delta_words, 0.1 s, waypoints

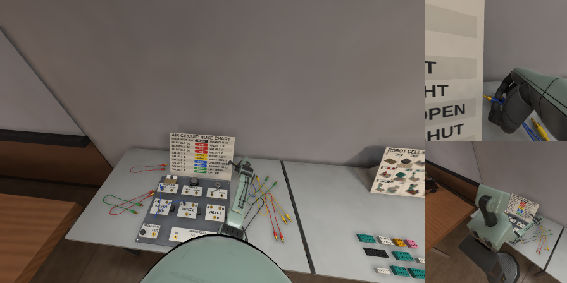R 183 861 633, -26 91 33, 63 -10 77, 0, tips 23 42 128, 25 68 130, 8 54 75, -13 52 67. Base. Head 3 44. Camera 889, 0 70 72, 100 0 0

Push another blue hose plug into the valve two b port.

R right 0t501507497i501493496m500500500r500500500 E502504
